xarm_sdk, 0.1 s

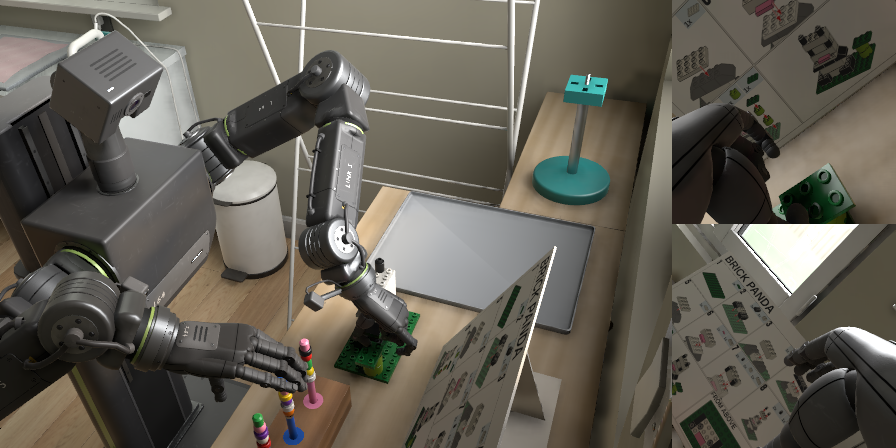R 470 -281 286, 31 14 -94, 85 40 34, 81, tips 13 -10 103, 18 89 104, 3 90 105, -11 90 102, -24 88 86. L 507 -11 59, -7 -5 -100, -100 -3 7, 27, tips 13 -12 91, 13 -67 92, 5 -36 60, -9 -35 51, -18 -34 47. Base. Camera 771 -652 854, -36 70 -61, 91 40 -8
right.set_servo_cartesian([470.1, -281.1, 285.9, 160.0, 0.0, 114.9])
right.set_gripper_position(850)
right.move_thumb(12.5, -10.4, 103.3)
right.move_index(17.7, 89.0, 104.3)
right.move_middle(3.3, 89.6, 105.3)
right.move_ring(-10.5, 89.9, 102.2)
right.move_little(-23.7, 87.8, 85.8)
left.set_servo_cartesian([506.8, -11.4, 58.6, 176.0, -3.0, -87.8])
left.set_gripper_position(286)
left.move_thumb(13.0, -11.8, 91.1)
left.move_index(13.1, -66.6, 91.9)
left.move_middle(5.2, -36.4, 59.6)
left.move_ring(-8.5, -34.6, 51.2)
left.move_little(-18.5, -33.6, 46.8)
base.move(0.0, 0.0, 0.0)

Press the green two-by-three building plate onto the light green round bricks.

right.set_servo_cartesian([470.5, -281.0, 285.7, 160.0, 0.0, 114.9])
left.set_servo_cartesian([513.7, -9.5, 46.9, 176.7, -2.2, -87.9])
left.set_gripper_position(288)
left.move_thumb(13.3, -12.3, 91.1)
left.move_index(13.0, -66.8, 91.9)
left.move_middle(5.2, -36.4, 62.0)
left.move_ring(-8.5, -34.3, 52.7)
left.move_little(-18.2, -33.6, 47.2)
base.move(-0.2, 0.1, 0.0)
